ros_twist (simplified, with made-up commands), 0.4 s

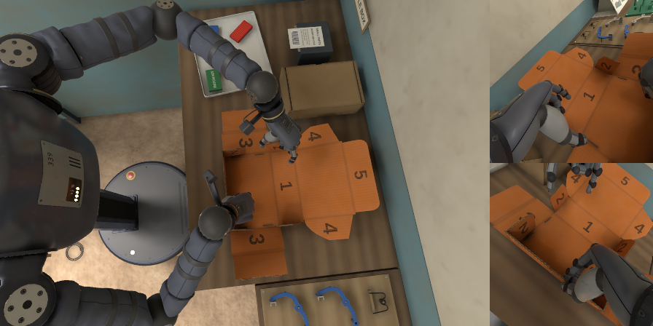R 447 -61 61, -33 16 -93, 94 19 -29, 0, tips 17 29 123, 21 42 122, 6 41 122, -10 43 56, -22 42 51. L 594 55 118, -17 -18 -97, -80 60 3, 53, tips 15 0 125, 15 -93 125, 6 -43 75, -10 -40 66, -21 -40 60. Base. Camera 474 -149 902, 3 23 -97, 99 -12 0

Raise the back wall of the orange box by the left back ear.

right_twist: {linear: {x: 0.000, y: 0.000, z: 0.000}, angular: {x: 0.00, y: 0.00, z: 0.00}}
right_gripper: {position: 0.000}
right_thumb: {thumb_x: 0.000, thumb_y: 0.000, thumb_z: 0.000}
right_index: {index_x: 0.000, index_y: 0.000, index_z: 0.000}
right_middle: {middle_x: 0.000, middle_y: 0.000, middle_z: 0.000}
right_ring: {ring_x: 0.000, ring_y: 0.000, ring_z: 0.000}
right_little: {little_x: 0.000, little_y: 0.000, little_z: 0.000}
left_twist: {linear: {x: 0.021, y: 0.025, z: 0.013}, angular: {x: 0.04, y: -0.21, z: -0.71}}
left_gripper: {position: 0.053}
left_thumb: {thumb_x: 0.000, thumb_y: 0.000, thumb_z: 0.000}
left_index: {index_x: 0.000, index_y: 0.000, index_z: 0.000}
left_middle: {middle_x: 0.000, middle_y: 0.000, middle_z: 0.000}
left_ring: {ring_x: 0.000, ring_y: 0.000, ring_z: 0.000}
left_little: {little_x: 0.000, little_y: 0.000, little_z: 0.000}
cmd_vel: {linear: {x: 0.000, y: 0.000}, angular: {z: 0.000}}
